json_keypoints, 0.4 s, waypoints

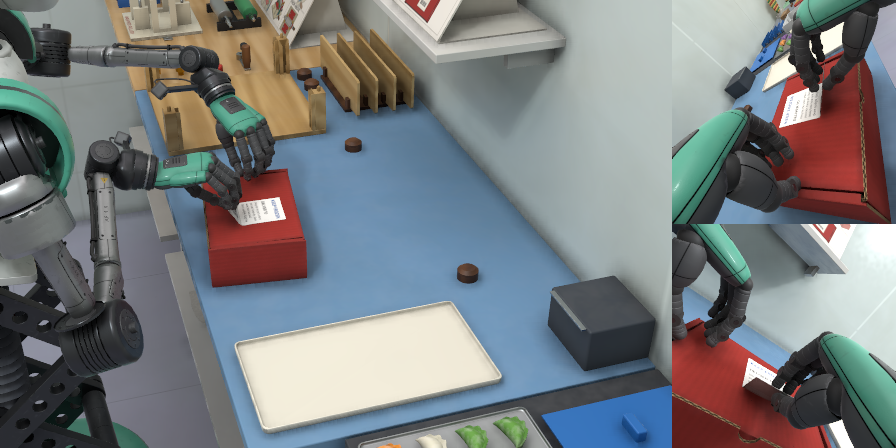R 404 -11 106, 57 -12 -81, 79 -18 59, 3, tips 14 39 124, 21 56 125, 4 57 125, -12 54 121, -27 54 109. L 466 94 94, 8 -23 -97, -28 93 -24, 20, tips 15 -29 124, 21 -64 125, 4 -64 125, -13 -64 122, -27 -67 109. Base. Camera 44 -1442 975, 31 79 -53, 93 -37 -1
{"right": {"points": [335.6, 3.6, 203.3, 395.3, -9.1, 99.4, 413.2, -13.2, 112.7], "thumb": [14.0, 38.8, 123.6], "index": [20.8, 55.9, 125.5], "middle": [4.0, 57.1, 124.9], "ring": [-12.3, 54.5, 121.1], "little": [-27.2, 53.7, 109.4]}, "left": {"points": [456.4, 121.3, 210.7, 460.8, 112.5, 89.5, 472.0, 75.7, 99.0], "thumb": [14.9, -29.5, 124.3], "index": [21.1, -64.2, 125.4], "middle": [4.1, -64.0, 125.2], "ring": [-12.7, -64.3, 121.9], "little": [-27.5, -66.8, 109.5]}, "base": [0.0, 0.0, 0.000]}

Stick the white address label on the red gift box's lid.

{"right": {"points": [335.7, 3.8, 203.0, 386.7, -7.0, 92.6, 422.1, -15.1, 118.8], "thumb": [15.9, 23.9, 123.8], "index": [20.9, 63.3, 125.2], "middle": [4.0, 63.9, 124.8], "ring": [-12.3, 64.6, 121.1], "little": [-27.3, 66.8, 109.4]}, "left": {"points": [456.6, 122.3, 206.5, 459.4, 116.3, 84.5, 472.7, 73.5, 95.6], "thumb": [15.7, -22.9, 126.0], "index": [21.0, -64.4, 125.4], "middle": [4.1, -63.5, 124.8], "little": [-27.0, -66.9, 109.4]}}
